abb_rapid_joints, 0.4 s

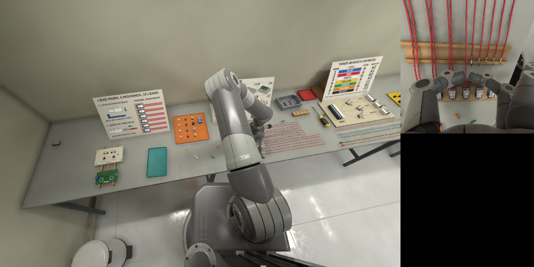R joints -17 74 -44 101 58 50 88, 527 -177 41, -8 -3 -100, -98 -19 9, 5, tips 0 -16 158, 30 123 159, 0 13 160, -30 123 159. Torso joints 912. Base. Camera 9 157 986, 53 0 -85, 1 -100 0
MoveAbsJ [-16.7,73.7,-44.1,101.4,57.8,49.8,88.4], vmax, fine, tool0;
g_MoveTo 5.5;
Set_thumb [0.0,-15.6,157.7];
Set_index [30.3,123.0,158.6];
Set_middle [0.0,13.2,160.0];
Set_ring [-30.3,122.6,158.9];
Set_torso [911.7];
Set_base [0.0,0.0,0.0];

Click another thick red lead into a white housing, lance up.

MoveAbsJ [-9.0,77.8,-46.4,92.2,49.4,56.0,88.0], vmax, fine, tool0;
g_MoveTo 5.9;
Set_thumb [0.0,-15.4,157.7];
Set_index [30.3,124.8,157.3];
Set_middle [0.0,12.8,160.5];
Set_ring [-30.3,125.6,155.9];
